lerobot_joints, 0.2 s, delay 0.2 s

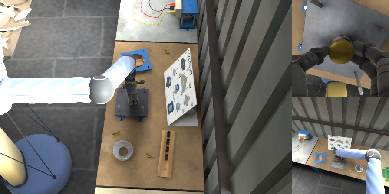R joints 92 25 -126 86 -55 4 -108, 820 -173 82, 0 0 -100, -17 -98 0, 46, tips 0 -35 176, 15 34 178, -15 34 178. Torso joints 928. Base. Camera 499 -1226 1811, 20 50 -84, 93 -38 -1
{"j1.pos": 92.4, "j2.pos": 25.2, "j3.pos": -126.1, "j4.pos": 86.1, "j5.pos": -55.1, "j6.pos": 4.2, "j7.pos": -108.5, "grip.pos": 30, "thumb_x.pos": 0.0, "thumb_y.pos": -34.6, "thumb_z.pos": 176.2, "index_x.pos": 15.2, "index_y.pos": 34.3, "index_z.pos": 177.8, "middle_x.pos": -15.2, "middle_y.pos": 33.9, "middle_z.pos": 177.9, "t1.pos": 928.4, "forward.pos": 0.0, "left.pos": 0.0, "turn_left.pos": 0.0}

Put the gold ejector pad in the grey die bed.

{"j1.pos": 91.2, "j2.pos": 24.9, "j3.pos": -126.3, "j4.pos": 85.0, "j5.pos": -54.3, "j6.pos": 3.7, "j7.pos": -108.9, "grip.pos": 21, "thumb_x.pos": 0.0, "thumb_y.pos": -14.6, "thumb_z.pos": 170.2, "index_x.pos": 15.2, "index_y.pos": 17.8, "index_z.pos": 173.6, "middle_x.pos": -15.2, "middle_y.pos": 18.4, "middle_z.pos": 174.0, "t1.pos": 928.7, "forward.pos": 0.0, "left.pos": 0.0, "turn_left.pos": 0.0}
